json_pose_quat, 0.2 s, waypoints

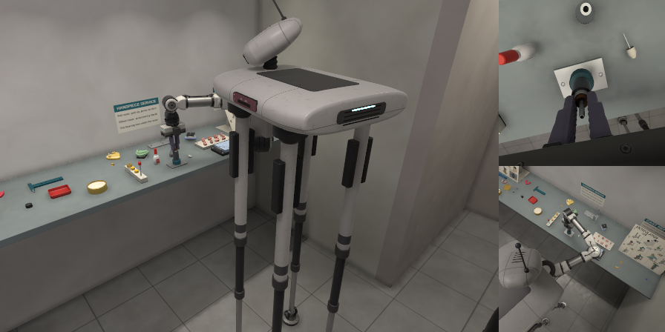R 647 224 946, -1 0 -100, 15 -99 0, 15. Base. Camera -812 691 1595, 76 -47 -45, -52 -85 1
{"arm": {"position": [0.647, 0.224, 0.946], "rotation": [0.002, 0.997, 0.076, -0.006], "gripper": 0.015}, "base": [0.000, 0.000, 0.000]}

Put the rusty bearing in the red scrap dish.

{"arm": {"position": [0.648, 0.225, 0.951], "rotation": [0.001, 0.997, 0.076, -0.006], "gripper": 0.000}}
